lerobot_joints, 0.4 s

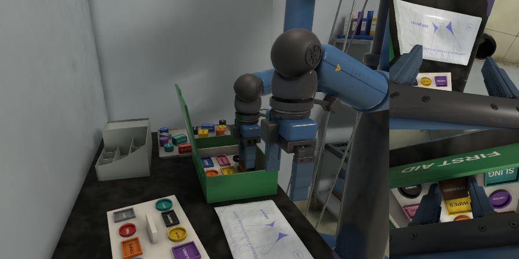R joints -41 -4 98 0 -93 41, 328 -1 44, 0 0 -100, 0 100 0, 44. L joints 17 -8 123 0 -113 -17, 361 301 160, 2 1 -100, 0 100 1, 94. Torso joints 744. Base. Camera 581 717 432, -13 -93 -35, -99 16 -5
{"right_j1.pos": -40.9, "right_j2.pos": -4.5, "right_j3.pos": 97.7, "right_j4.pos": -0.1, "right_j5.pos": -93.0, "right_j6.pos": 41.0, "right_grip.pos": 47, "left_j1.pos": 16.7, "left_j2.pos": -8.3, "left_j3.pos": 122.6, "left_j4.pos": -0.2, "left_j5.pos": -113.3, "left_j6.pos": -16.9, "left_grip.pos": 100, "t1.pos": 743.8, "forward.pos": 0.0, "left.pos": 0.0, "turn_left.pos": 0.0}

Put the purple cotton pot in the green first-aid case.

{"right_j1.pos": -31.7, "right_j2.pos": -5.6, "right_j3.pos": 107.9, "right_j4.pos": -0.1, "right_j5.pos": -102.1, "right_j6.pos": 28.5, "right_grip.pos": 47, "left_j1.pos": 16.7, "left_j2.pos": -8.2, "left_j3.pos": 122.6, "left_j4.pos": -0.2, "left_j5.pos": -113.3, "left_j6.pos": -16.8, "left_grip.pos": 100, "t1.pos": 743.8, "forward.pos": 0.1, "left.pos": -0.1, "turn_left.pos": 0.0}
